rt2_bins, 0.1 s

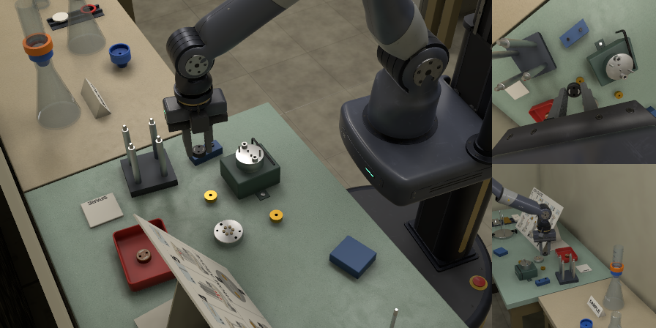R 521 1 126, 1 0 -100, -100 9 -1, 27. Base. Camera 741 886 1009, -24 -66 -72, -93 36 -2

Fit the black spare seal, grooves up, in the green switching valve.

0 109 129 129 128 129 153 209 128 128 128
